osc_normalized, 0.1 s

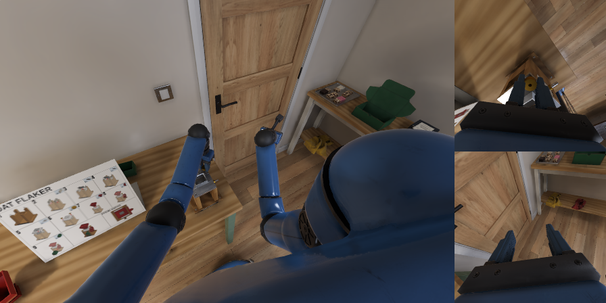R 528 -539 246, 44 -69 -57, -84 -54 0, 64. L 555 -166 173, -1 0 -100, -79 -62 0, 24. Base. Camera 96 -37 864, 55 -30 -78, -48 -88 0

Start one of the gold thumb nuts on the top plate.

[0.000, 0.000, 0.000, 0.000, 0.000, 0.000, -0.36, 0.000, 0.004, 0.000, 0.002, -0.001, -0.264, 0.70, 0.000, 0.000, 0.000]
